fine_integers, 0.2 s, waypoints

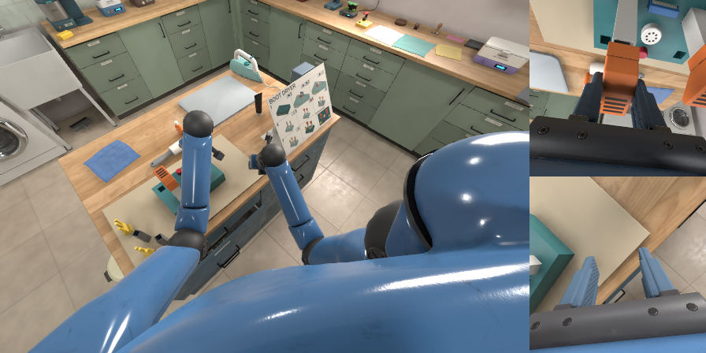R 545 -169 1036, 50 5 -86, -23 -96 -19, 52. L 625 45 1138, 45 22 -87, -45 89 0, 37. Base. Camera 95 -24 1710, 49 -19 -85, -36 -93 0
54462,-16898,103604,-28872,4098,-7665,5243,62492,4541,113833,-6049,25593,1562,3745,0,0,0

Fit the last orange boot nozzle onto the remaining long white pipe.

54436,-16913,103610,-28870,4098,-7666,5243,62513,4538,113100,-6027,25612,1549,25,1,-14,-1
